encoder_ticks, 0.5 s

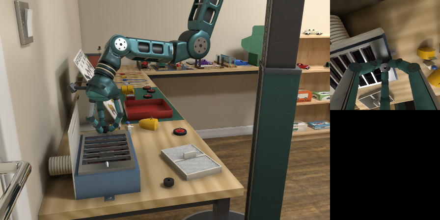R joints -39 12 85 21 -63 147, 394 300 88, 1 -1 -100, -36 -93 0, 20, tips 0 -18 152, 16 9 151, -16 9 151. Torso joints 809. Base. Camera 20 1047 401, 23 -92 -30, -97 -24 0
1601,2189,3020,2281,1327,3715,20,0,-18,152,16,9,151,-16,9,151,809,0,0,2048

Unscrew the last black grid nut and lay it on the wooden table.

1655,2327,2809,2498,964,3018,4,0,-6,147,1,1,143,-2,1,144,809,0,0,2048
